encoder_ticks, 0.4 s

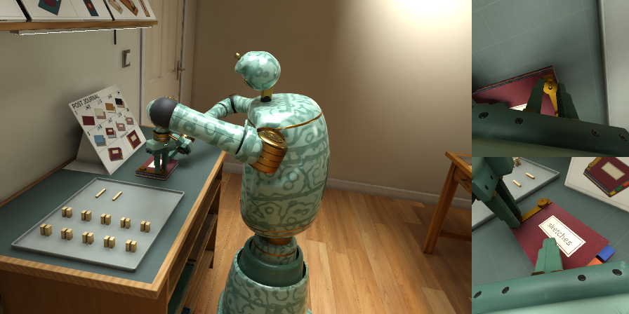R joints 87 66 -96 130 -136 28 18, 487 -130 38, 48 68 -56, 82 -57 0, 0. L joints 120 5 -112 91 -96 82 -160, 480 -24 44, 0 -1 -100, 58 81 -1, 23. Torso joints 225. Base. Camera 159 1246 632, 3 -93 -37, -99 -7 11
3041,2803,961,3523,500,2370,2249,0,3416,2103,770,3084,960,2985,230,23,225,0,0,2048

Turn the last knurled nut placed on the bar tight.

3041,2796,954,3516,501,2379,2245,0,3416,2102,771,3082,960,2987,228,37,224,0,0,2048
